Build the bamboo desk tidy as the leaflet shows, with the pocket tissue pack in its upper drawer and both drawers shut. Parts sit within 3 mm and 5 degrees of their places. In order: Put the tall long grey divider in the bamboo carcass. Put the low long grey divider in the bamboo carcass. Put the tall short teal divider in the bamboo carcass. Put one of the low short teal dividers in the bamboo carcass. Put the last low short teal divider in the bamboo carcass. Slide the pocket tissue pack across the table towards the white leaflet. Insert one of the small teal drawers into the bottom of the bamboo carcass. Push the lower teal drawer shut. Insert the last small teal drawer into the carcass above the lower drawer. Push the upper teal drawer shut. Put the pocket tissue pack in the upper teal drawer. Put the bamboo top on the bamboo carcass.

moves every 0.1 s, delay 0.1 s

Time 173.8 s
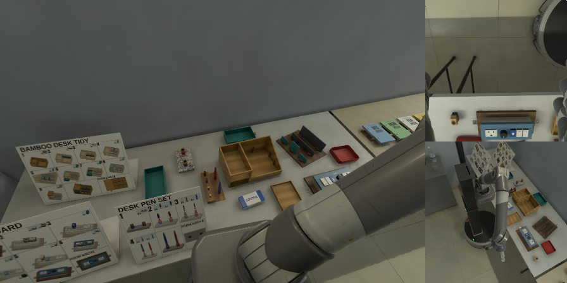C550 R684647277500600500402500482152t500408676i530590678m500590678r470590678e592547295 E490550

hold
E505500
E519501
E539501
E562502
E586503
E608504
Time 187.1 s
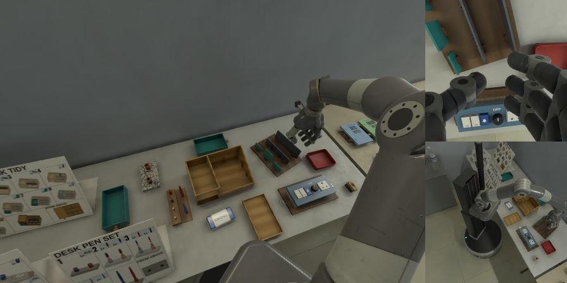C553 R600670384509600501597491521022t500476676i530521678m500522678r470522678e582556300 E538553

R489505555501484500500
R491504548501487499500
R493504542502490499500
R494503534502494500500
R496502523501497500500
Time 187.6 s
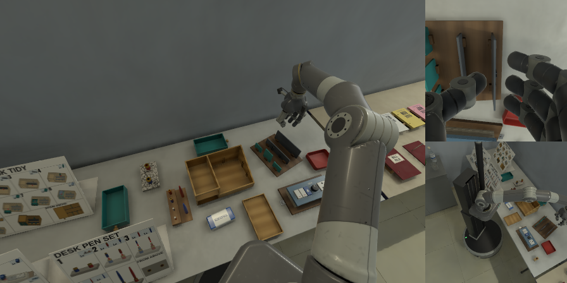C553 R592673416509600504586490551022t500476676i530522678m500522678r470522678e577580318 E538553

R499501511
hold
hold
hold
hold
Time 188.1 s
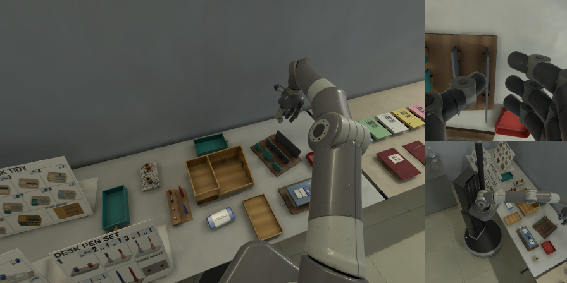C553 R591673422509600505584490553022t500476676i530522678m500522678r470522678e574588322 E538553

R500499500
hold
hold
hold
R505507492
R510517482
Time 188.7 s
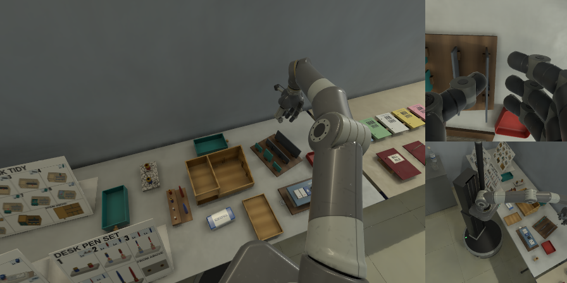C553 R591673422509599505584490553022t500476676i530522678m500522678r470522678e574588322 E538553

R516528471
R520535466
R518539468
R513537476500499500500
R507529487
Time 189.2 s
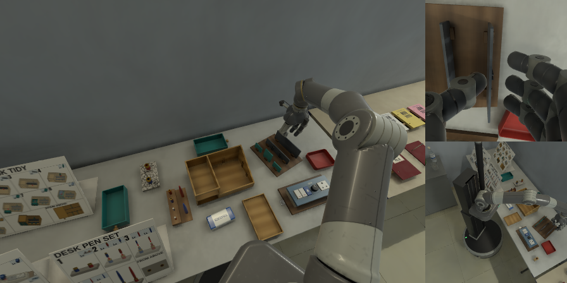C553 R600689408509599505584490553022t500476676i530522678m500522678r470522678e584579315 E538553

R503519494e507507500
R500509498
hold
hold
hold
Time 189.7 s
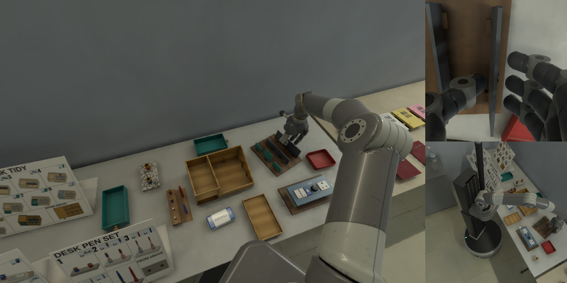C553 R601698404509599506584490554022t500476676i530522678m500522678r470522678e587582315 E538553

Rt500506500i500495500m500495500r500495500
hold
R500500500t500507500i500494500m500494500r500494500
Rt500507500i500494500m500494500r500494500
Rt500506500i500494500m500494500r500494500
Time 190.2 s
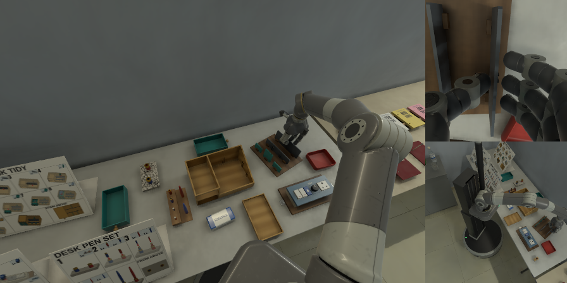C553 R601698404509599506584490554010t500482676i530516678m500516678r470516678e587582315 E538553

Rt500506500i500494500m500494500r500494500
Rt500506500i500494500m500494500r500494500
Rt500505498i500498499m500498499r500498499
Rt500512494i500495497m500495497r500495497
Rt500519489i500491495m500491495r500491495
Rt500521489i500489495m500489495r500489495
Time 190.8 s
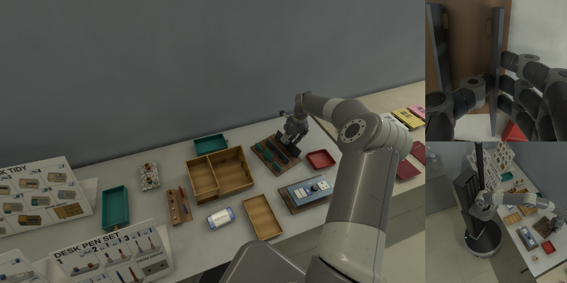C553 R601698405509599506584490554000t500487677i530511679m500511679r470511679e587582315 E538553

R500499500i500489495
R500493500
R500484500
R499469499500497500500
R497457498500494500500
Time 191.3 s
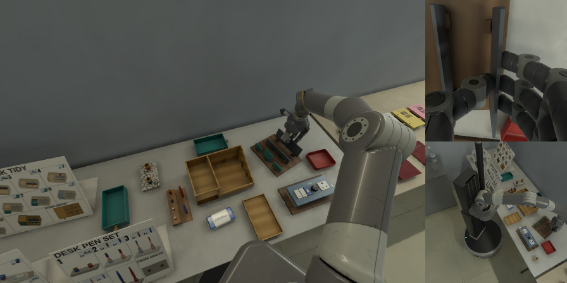C553 R601694404509599506583490554000t500489676i530510678m500510678r470510678e587580314 E538553

R490449495500490500500
R482448491499488500500
R474455488499486500500
R466465485499485500500e493471481
R457475482499483500500
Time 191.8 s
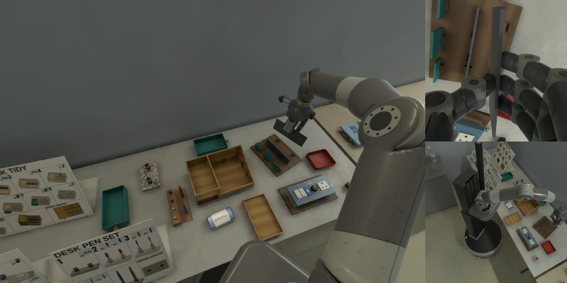C553 R594670401508599508572489569000t500489676i530510678m500510678r470510678e583563305 E538553

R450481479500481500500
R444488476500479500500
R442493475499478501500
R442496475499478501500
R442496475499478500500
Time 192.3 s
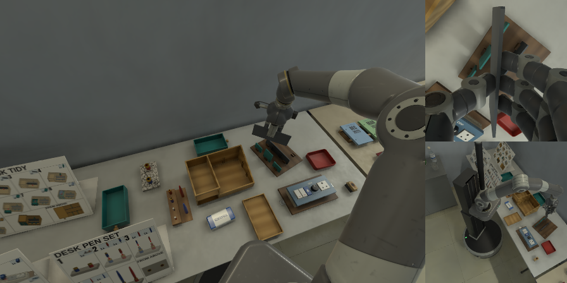C553 R563660388504599510538489592000t500489676i530510678m500510678r470510678e577548295 E538553

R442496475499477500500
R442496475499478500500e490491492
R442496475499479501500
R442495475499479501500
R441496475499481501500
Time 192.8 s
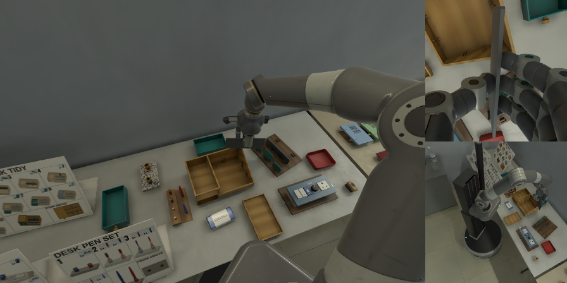C553 R534659375501599511501489599000t500489676i530510678m500510678r470510678e569541289 E538553

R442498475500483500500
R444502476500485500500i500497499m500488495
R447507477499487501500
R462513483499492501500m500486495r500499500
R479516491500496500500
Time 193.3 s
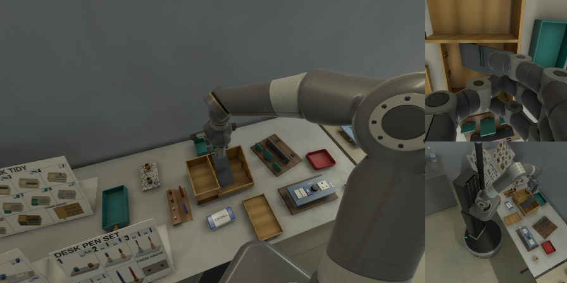C553 R503659362497599510470490595000t500495673i530500673m500513678r470500674e559540290 E538553

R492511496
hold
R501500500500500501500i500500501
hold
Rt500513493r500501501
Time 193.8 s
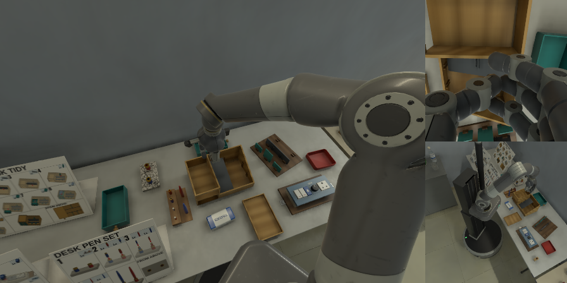C553 R497663359497599510466490594000t500495673i530500674m500513678r470499674e557541292 E538553

Rt500501501i500516507m500499501r500516507
Rt500471511i500557512m500528507r500557512
Rt500438511i500600497m500548507r500600497
Rt500422502i500597482m500571498r500596482
Rt500442495i500562477r500562477
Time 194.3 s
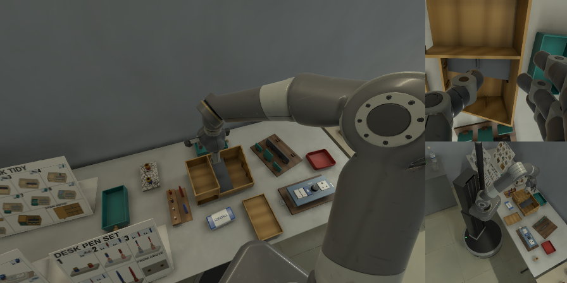C553 R497663359497599510466490594065t500459686i530574684m500547686r470575684e557541292 E538553

Rt500464491i500526484m500531492r500527484
Ri500509493r500516489
Rt500490496i500508494r500511491
R500500500500498500500t500498497i500512490m500497499
R503501500499491499500t500508498i500510491m500489500
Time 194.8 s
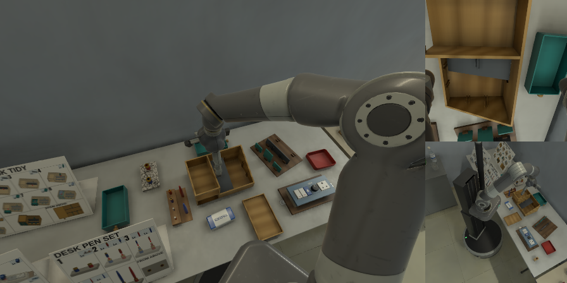C553 R497663359497599510466490594152t500412678i530615666m500590678r470621660e557541292 E538553

R506503499498482499500t500509499m500489500e512506506
R509505499497470498500t500510499m500489499e516510509
R510505499497461497500t500508500m500489500e516512511
R508505499498461496500t500507500m500489500
R507504499498464496500t500506500m500488500
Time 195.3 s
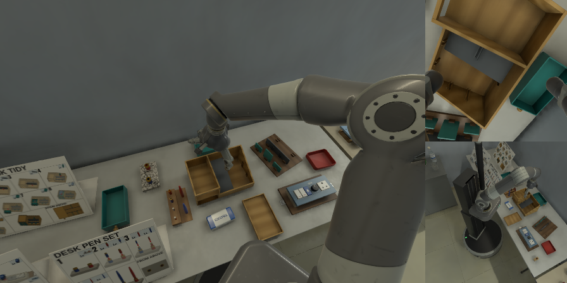C553 R501665359497600505429494571127t500423676i530620661m500573678r470625657e563545296 E538553

R505503499498468496500t500506500m500489500
R505503499499471497500t500507500m500489500
R504503499500472497500t500508499m500488500
R504503499500472496500t500509499m500488500
R504504499500472496500t500509499m500488496
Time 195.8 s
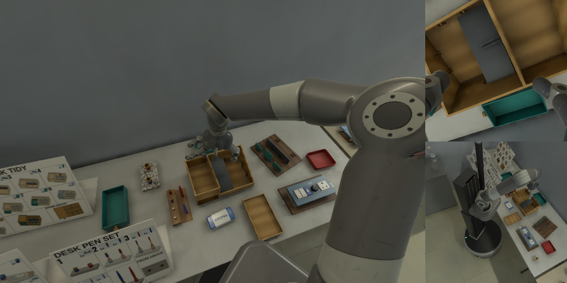C553 R504667358502600502401502511097t500434676i530620661m500554678r470625657e566548299 E538553

R504504499501471497500t500509500m500488490e505504503
R504504499501471497500t500509500m500487483
R503504499501472497500t500510500m500489486
R502504499502472497500t500510499m500489492
R503504499503472497500t500512492m500490498
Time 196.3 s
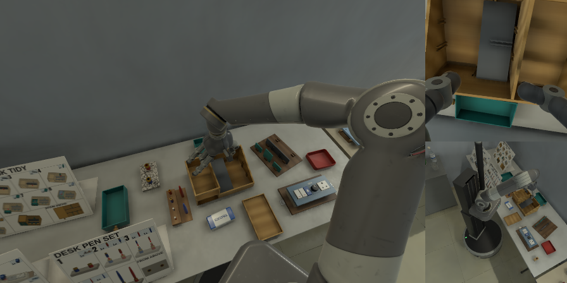C553 R506669358506600505408507462066t500445676i530620661m500535662r470625657e567550300 E538553

R504504498503472498500t500512487m500488499
R504504498502472498500t500512484m500495500
R503504499502472498500t500511489m500495500e509502498
R503505500503473498500t500509494m500497500e511502498
R503506499503473499500t500507498
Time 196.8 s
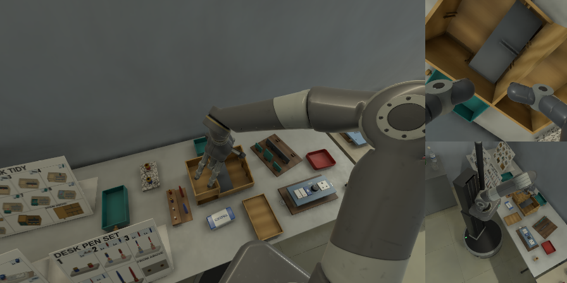C553 R508672358505599514446514417033t500466658i530620661m500522660r470625657e571550299 E538553

R502505499503472500500t500505500
R503505499504472500500t500505501
R503506499504472500500t500506500
R502507499503471500500t500505500
R503510499503470501500t500505500
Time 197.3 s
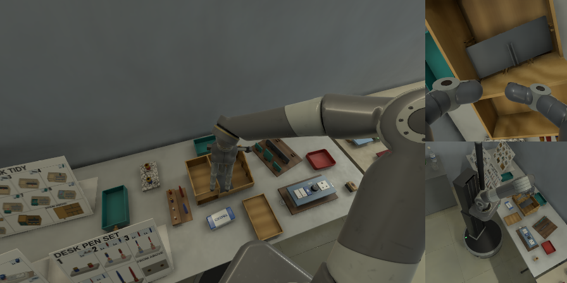C553 R509675357496598520497520402022t500474658i530620661m500520660r470625657e577551297 E538553

R504521499503474501500t500502499i500504496m500495498r500498502e521517506
R505532499502480501500t500502500i500505495m500499500r500501500e516522513
R504533500501489501500t500503499i500504496m500495498r500498502
R503526499t500501500i500506495m500502501r500500499
R502514498r500501499
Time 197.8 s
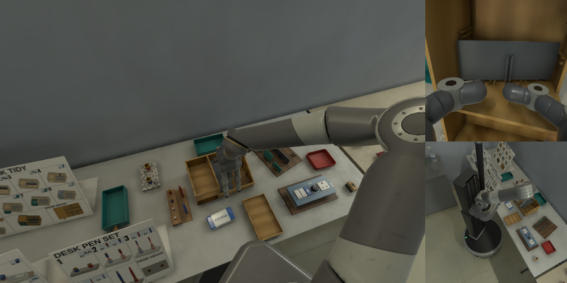C553 R511688357487597521532524408016t500478658i530619662m500517659r470625657e585559301 E538553

Ri500505496r500505496
Ri500503497r500503497
Ri500501499r500502498
R500501500
R501508499
